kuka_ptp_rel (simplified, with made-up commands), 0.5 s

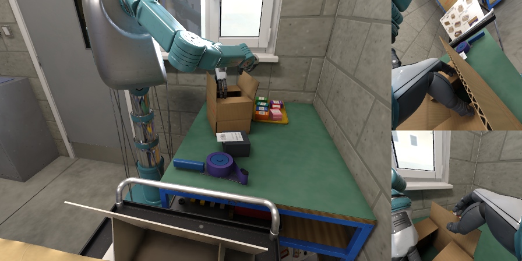R joints 21 60 -37 99 102 -23 -3, 484 -246 1145, 13 67 -73, 95 12 29, 30, tips 15 24 125, 21 70 125, 4 69 125. L joints 58 -12 -81 42 90 -55 -63, 401 -157 1018, 0 0 -100, 24 97 0, 96, tips 15 9 123, 21 -104 125, 4 -106 125. Torso joints 544. Base. Camera -119 -1125 1409, 31 81 -49, 93 -38 -3

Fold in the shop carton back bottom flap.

R: PTP_REL {A1 15.70, A2 -6.03, A3 -2.64, A4 -9.69, A5 -1.25, A6 -20.97, A7 -12.77}
R: GRIP(30.4)
